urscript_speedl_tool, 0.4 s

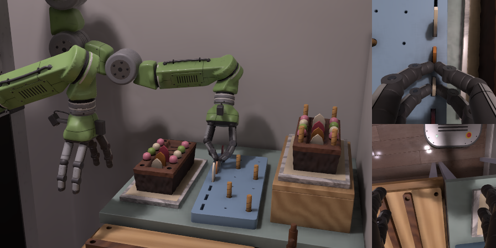R -231 470 1031, 0 100 0, 36 0 93, 126, tips 18 -74 147, 18 74 147, -18 74 147, -18 -74 147. L 95 531 1280, -10 90 -43, -98 0 22, 0, tips 18 6 147, 18 -7 147, -18 -9 148, -18 10 147. Base. Camera 587, 0 32 95, 100 0 0

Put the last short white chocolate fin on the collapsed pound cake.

speedl(in_tool([-0.001, 0.000, 0.000, 0.00, 0.00, 0.00]), a=5) # right
rq_move(0) # right
set_thumb([0.000, 0.000, 0.000]) # right
set_index([0.000, 0.000, 0.000]) # right
set_middle([0.000, 0.000, 0.000]) # right
set_ring([0.000, 0.000, 0.000]) # right
speedl(in_tool([0.042, 0.005, -0.076, 0.08, -0.05, -0.10]), a=5) # left
rq_move(255) # left
set_thumb([0.000, 0.004, -0.002]) # left
set_index([0.000, 0.004, -0.006]) # left
set_middle([0.000, 0.005, -0.005]) # left
set_ring([0.000, -0.002, -0.006]) # left
set_base([0.000, 0.000, 0.000])
